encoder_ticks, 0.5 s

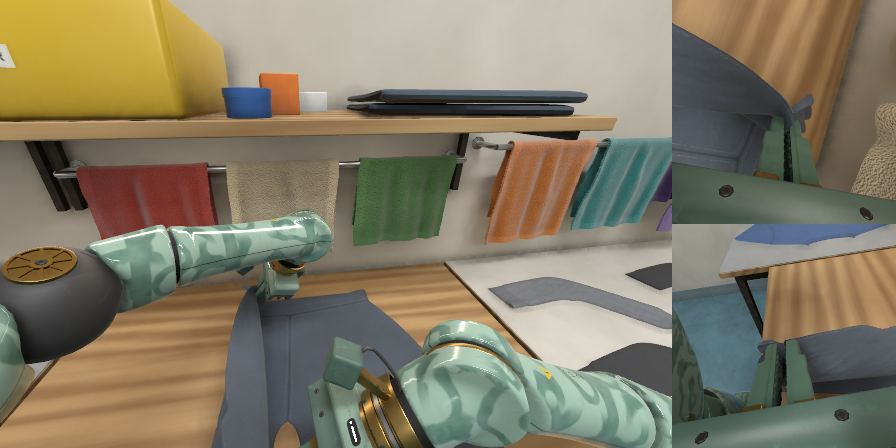R joints 74 34 -61 137 -113 63 -29, 359 51 148, -15 87 -47, 98 19 4, 7. L joints 117 0 -109 55 108 -111 19, 717 112 93, 35 49 -80, 86 17 49, 4. Torso joints 147. Base. Head -5 25. Camera 252 -6 459, 90 -8 -42, -9 -100 0
2895,2437,1359,3602,760,2768,1722,7,3377,2050,802,2678,3277,790,2262,4,147,0,0,2048,1991,2333

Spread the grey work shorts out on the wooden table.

2896,2436,1358,3600,759,2768,1723,5,3376,2050,802,2677,3274,792,2261,2,147,13,-122,2050,1991,2333
